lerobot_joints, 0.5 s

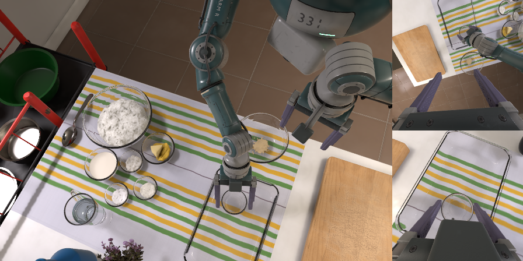R joints 57 8 -91 50 -133 41 -139, 477 -42 40, 46 16 -87, 32 -95 0, 80. L joints 91 15 -65 88 -90 113 61, 344 50 354, 2 -3 -100, -20 -98 2, 80. Torso joints 613. Camera 633 -16 970, -32 -21 -92, -38 92 -8
{"right_j1.pos": 56.9, "right_j2.pos": 8.0, "right_j3.pos": -91.2, "right_j4.pos": 49.7, "right_j5.pos": -133.3, "right_j6.pos": 40.9, "right_j7.pos": -138.8, "right_grip.pos": 100, "left_j1.pos": 90.9, "left_j2.pos": 15.5, "left_j3.pos": -65.1, "left_j4.pos": 88.5, "left_j5.pos": -90.3, "left_j6.pos": 113.3, "left_j7.pos": 61.3, "left_grip.pos": 100, "t1.pos": 612.9}

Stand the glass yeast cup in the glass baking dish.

{"right_j1.pos": 60.0, "right_j2.pos": 16.1, "right_j3.pos": -91.1, "right_j4.pos": 67.8, "right_j5.pos": -136.7, "right_j6.pos": 49.4, "right_j7.pos": -130.9, "right_grip.pos": 100, "left_j1.pos": 90.9, "left_j2.pos": 15.5, "left_j3.pos": -65.1, "left_j4.pos": 88.5, "left_j5.pos": -90.3, "left_j6.pos": 113.3, "left_j7.pos": 61.3, "left_grip.pos": 100, "t1.pos": 613.0}
